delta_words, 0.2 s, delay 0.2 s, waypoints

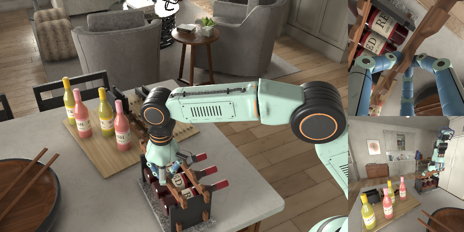R -37 696 633, 3 100 1, -88 3 -48, 5, tips 0 -15 145, 5 7 142, -5 7 142. Base. Camera 954, -1 60 80, 100 2 0

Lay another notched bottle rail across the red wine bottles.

R right 10 down 14 away 22 ccw 1 open 17t500529481i475482476m525482476
